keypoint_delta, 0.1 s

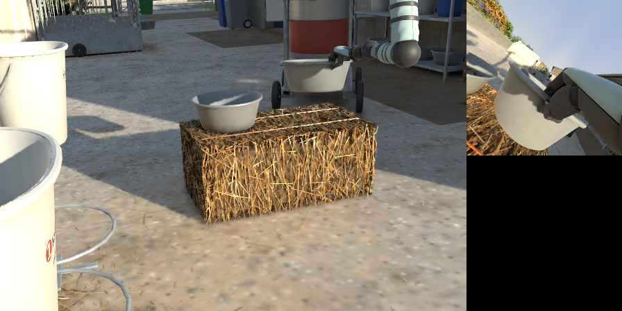R 428 384 2211, -31 78 54, -39 -62 68, 0, tips 16 40 123, 21 53 125, 5 51 125, -11 50 122, -30 56 109. Base. Camera 1037, -1 34 94, 100 4 0

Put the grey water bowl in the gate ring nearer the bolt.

R500500498501501502498494507t506537478i498475487m500488492r501495497l498499500 B500502501
